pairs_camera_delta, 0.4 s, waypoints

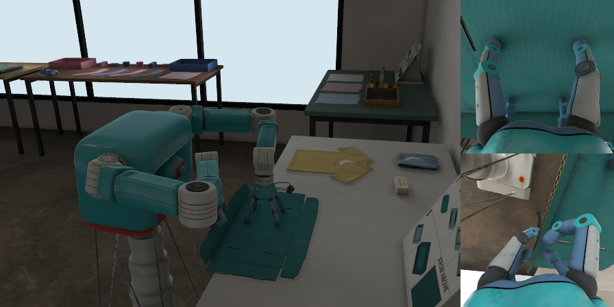R -55 229 1470, 7 94 35, 67 22 -71, 7, tips 0 -1 123, 19 0 91, 0 20 91, -19 0 91. L 120 213 1594, 4 94 35, 48 29 -83, 126, tips 0 73 123, 73 0 123, 0 -73 123, -73 0 124. Base. Camera 781, -4 -93 -35

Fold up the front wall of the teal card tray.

R: position x=+20 y=-4 z=-8 rotation rx=+0.0 ry=+0.1 rz=-0.1 grip=-7 thumb thumb_x=+0 thumb_y=+8 thumb_z=-5 index index_x=+0 index_y=+0 index_z=+0 middle middle_x=+0 middle_y=+0 middle_z=+0 ring ring_x=+0 ring_y=+0 ring_z=+1 | L: position x=-1 y=+16 z=+8 rotation rx=+0.2 ry=+0.3 rz=+0.5 grip=-7 thumb thumb_x=+0 thumb_y=-4 thumb_z=+1 index index_x=-9 index_y=+0 index_z=+3 middle middle_x=+0 middle_y=+15 middle_z=+4 ring ring_x=+5 ring_y=+0 ring_z=+1 | base forward=-1 left=+0 turn_left=+0.0
